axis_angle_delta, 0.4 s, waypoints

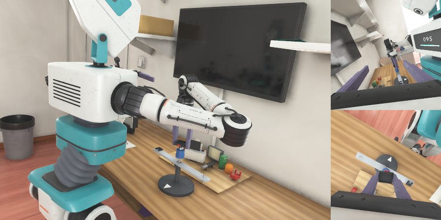R 286 -274 202, 0 0 -100, -13 99 0, 48. L 388 63 397, -16 -99 -7, -97 17 -20, 128. Base. Camera -539 -774 600, 78 57 -26, 60 -79 9

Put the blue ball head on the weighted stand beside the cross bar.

right position: 0.0 0.0 -0.4; rotation: 0.69 0.19 -0.69 0.2; gripper: 3.8
left position: 0.0 -0.1 0.0; rotation: -0.06 -0.25 0.97 0.1
base: 0.0 0.0 0.0
